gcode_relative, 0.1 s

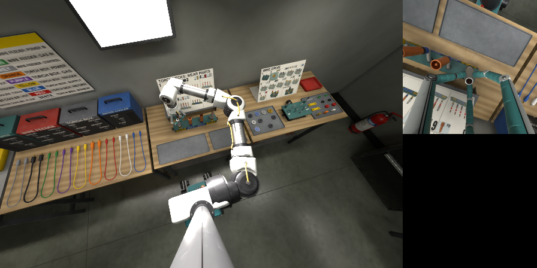R 563 1 202, 0 -1 -100, 18 98 -1, 19, tips 0 -17 199, 13 7 199, -15 8 199. Base. Camera 50 -23 1072, 38 -12 -92, -30 -95 0

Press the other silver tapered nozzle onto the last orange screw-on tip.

G91 G1 X0.1 Y0.0 Z-3.6 A0.0 B0.0 C0.0 S16.5
M100 (thumb) 0.0 5.0 -2.0
M100 (index) -5.0 -3.2 -3.0
M100 (middle) 5.1 -3.2 -3.1
